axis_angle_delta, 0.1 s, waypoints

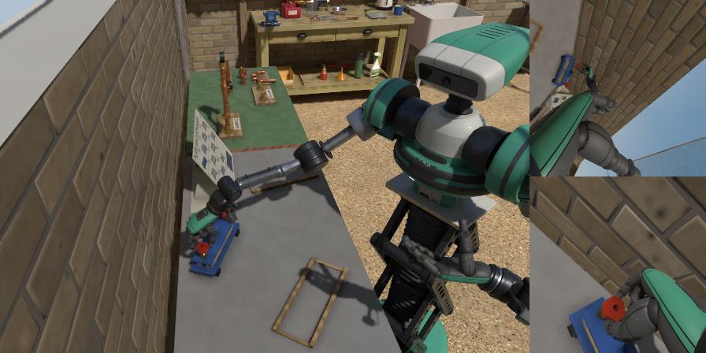R 653 -366 118, 1 -1 -100, 94 -35 1, 21, tips 15 22 125, 15 71 126, 7 44 64, -10 43 57, -22 41 52. L 394 210 448, 8 -64 77, -62 57 54, 96, tips 15 12 123, 21 -106 124, 4 -106 125, -13 -107 122, -28 -104 102. Base. Camera 1022 481 1028, -48 -66 -58, -80 60 -2

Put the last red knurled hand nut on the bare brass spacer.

right position: 0.0 0.0 -0.4; rotation: -0.38 0.01 0.93 0.7; gripper: 0.5; thumb: 0.1 0.9 -0.1; index: 0.1 -0.8 -0.1; middle: 0.0 0.1 -0.1; ring: 0.0 0.0 0.0; little: 0.0 0.0 0.0
left position: 0.1 0.1 0.0; rotation: 0.99 -0.09 -0.12 0.8
base: 0.0 0.0 0.0
